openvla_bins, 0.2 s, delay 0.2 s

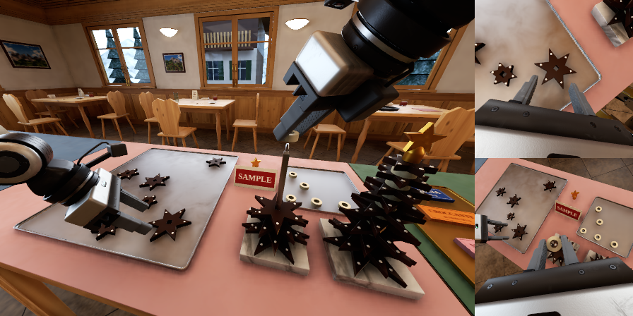R 83 -43 245, -29 43 86, 89 -21 41, 28. L -209 129 349, 46 62 63, 53 39 -76, 62. Base. Camera 1131, 0 -89 -45

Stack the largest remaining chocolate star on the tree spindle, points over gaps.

128 138 133 128 128 128 0 134 136 136 128 128 128 144 128 128 128
